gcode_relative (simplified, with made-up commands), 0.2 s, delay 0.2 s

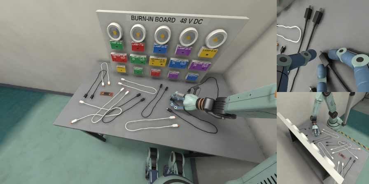R 420 54 819, 46 62 -63, -36 -52 -77, 25, tips 0 -22 146, 18 9 146, -18 8 146. Base. Head 10 54. Camera 73 222 1324, 59 10 -80, 17 -99 0

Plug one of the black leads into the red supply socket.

G91 G1 X0.8 Y1.1 Z-1.0 A0.0 B0.0 C0.0 S0.0
M100 (thumb) 0.0 7.9 -2.5
M100 (index) -9.0 -5.7 -4.3
M100 (middle) 10.0 -6.6 -4.4
